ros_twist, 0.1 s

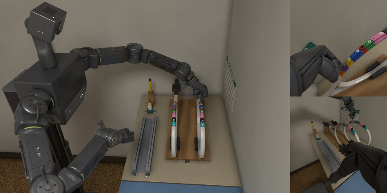R 315 -21 289, -44 41 -80, 74 67 -6, 81, tips 13 -10 103, 18 89 104, 3 90 105, -11 90 102, -24 88 86. L 663 329 279, 1 0 -100, -100 -9 -1, 0, tips 17 -37 68, 15 -39 104, 5 -37 62, -9 -34 56, -18 -33 50. Base. Camera 682 -836 1097, -23 80 -56, 97 22 -8

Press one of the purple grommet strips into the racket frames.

right_twist: {linear: {x: 0.000, y: 0.000, z: 0.000}, angular: {x: 0.00, y: 0.00, z: 0.00}}
right_gripper: {position: 0.081}
right_thumb: {thumb_x: 0.000, thumb_y: 0.000, thumb_z: 0.000}
right_index: {index_x: 0.000, index_y: 0.000, index_z: 0.000}
right_middle: {middle_x: 0.000, middle_y: 0.000, middle_z: 0.000}
right_ring: {ring_x: 0.000, ring_y: 0.000, ring_z: 0.000}
right_little: {little_x: 0.000, little_y: 0.000, little_z: 0.000}
left_twist: {linear: {x: 0.000, y: 0.000, z: 0.000}, angular: {x: 0.00, y: 0.00, z: 0.00}}
left_gripper: {position: 0.000}
left_thumb: {thumb_x: 0.000, thumb_y: 0.000, thumb_z: 0.000}
left_index: {index_x: 0.000, index_y: 0.000, index_z: 0.000}
left_middle: {middle_x: 0.000, middle_y: 0.000, middle_z: 0.000}
left_ring: {ring_x: 0.000, ring_y: 0.000, ring_z: 0.000}
left_little: {little_x: 0.000, little_y: 0.000, little_z: 0.000}
cmd_vel: {linear: {x: 0.000, y: 0.000}, angular: {z: 0.00}}
